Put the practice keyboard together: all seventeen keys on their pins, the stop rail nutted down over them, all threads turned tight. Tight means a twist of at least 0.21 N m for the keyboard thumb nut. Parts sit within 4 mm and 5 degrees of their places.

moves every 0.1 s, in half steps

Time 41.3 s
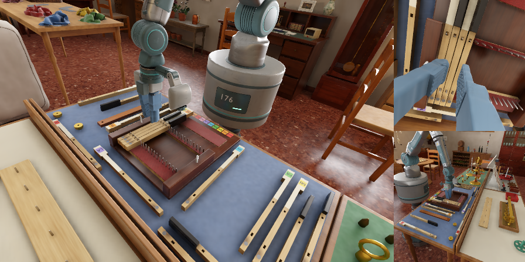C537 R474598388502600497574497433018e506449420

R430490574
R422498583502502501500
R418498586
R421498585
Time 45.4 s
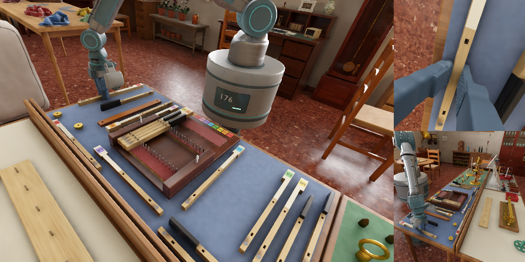C537 R407620455500600500572500430012e467481459

R504478500
R510450493
R521426483
R535412465500498500500
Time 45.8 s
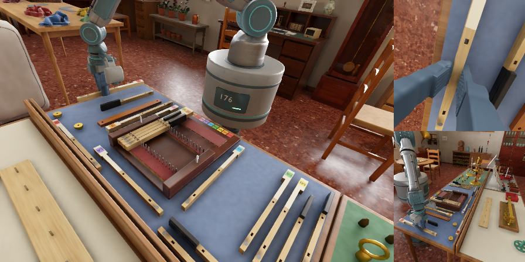C537 R409612453500600500572500430012e471474458

R553414449
R567428433
R576446427
R581470420
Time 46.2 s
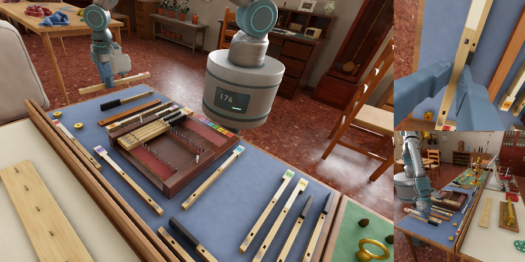C537 R421598441499600500572500431012e481460452

R582486418499498497500
R583496416497498497500
R585498417
R585498417
